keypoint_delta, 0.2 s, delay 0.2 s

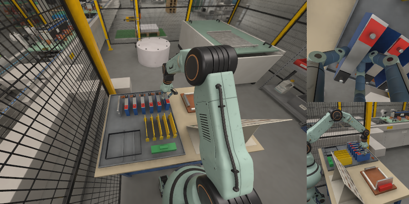R 93 600 544, -1 100 0, -99 -1 -14, 18, tips 0 -26 146, 7 11 141, -6 11 141. Base. Camera 705, 0 77 63, 100 0 0

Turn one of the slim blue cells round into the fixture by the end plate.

R558440506490499493520500510t500535479i493475488m506474488 B500500500
